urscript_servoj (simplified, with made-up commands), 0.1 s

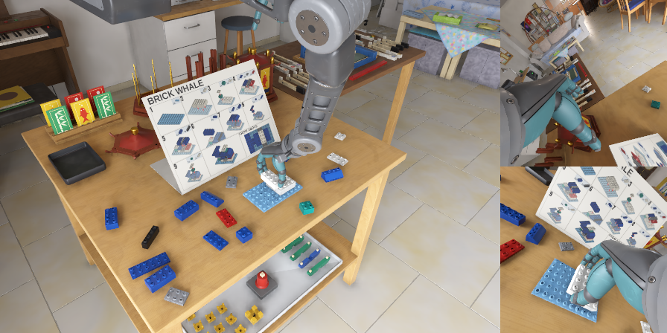R joints 53 78 -124 101 -29 22 47, 198 -360 65, -1 0 -100, 5 100 0, 61, tips 15 7 125, 24 83 126, 6 83 125, -10 41 61. L joints 69 17 -84 112 34 -97 88, 456 -51 377, 0 0 -100, -100 0 0, 96, tips 15 12 123, 21 -106 124, 4 -106 125, -13 -107 122. Torso joints 539. Base. Camera -378 -931 747, 51 59 -62, 76 -65 0
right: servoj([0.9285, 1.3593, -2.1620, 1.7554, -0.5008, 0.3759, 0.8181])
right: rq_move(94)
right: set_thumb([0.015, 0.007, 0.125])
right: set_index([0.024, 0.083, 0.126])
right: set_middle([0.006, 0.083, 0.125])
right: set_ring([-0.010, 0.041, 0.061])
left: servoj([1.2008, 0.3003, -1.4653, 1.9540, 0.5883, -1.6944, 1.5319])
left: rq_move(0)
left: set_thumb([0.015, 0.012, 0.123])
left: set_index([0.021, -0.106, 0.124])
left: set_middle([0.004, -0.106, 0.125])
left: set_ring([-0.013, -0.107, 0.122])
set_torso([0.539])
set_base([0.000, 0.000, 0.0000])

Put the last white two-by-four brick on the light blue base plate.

right: servoj([0.9051, 1.3442, -2.1598, 1.7379, -0.5126, 0.3900, 0.7808])
right: rq_move(133)
right: set_thumb([0.015, 0.012, 0.125])
right: set_index([0.023, 0.082, 0.126])
right: set_middle([0.006, 0.081, 0.125])
